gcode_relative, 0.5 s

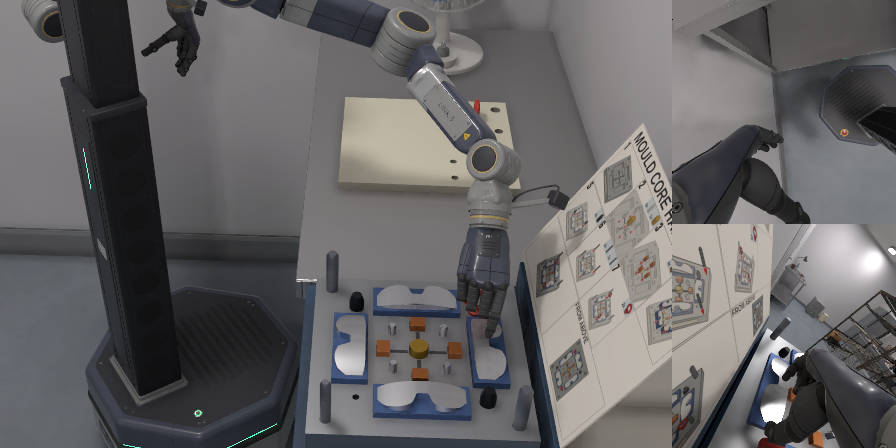R 171 -811 95, -10 -12 -99, -65 -75 16, 41, tips 14 5 124, 15 79 125, 6 43 74, -10 40 66, -22 39 60. L 116 256 63, -67 14 -73, -75 -9 66, 96, tips 15 12 123, 21 -106 124, 4 -106 125, -13 -107 122, -28 -104 102. Base. Camera -599 -1545 1087, 43 66 -62, 84 -54 1

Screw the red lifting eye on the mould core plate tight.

T1 G91 G1 X18.4 Y20.8 Z24.9 A0.0 B0.0 C0.0 S34.5
T1 M100 (thumb) 3.6 14.4 0.6
T2 G91 G1 X0.0 Y0.4 Z-0.1
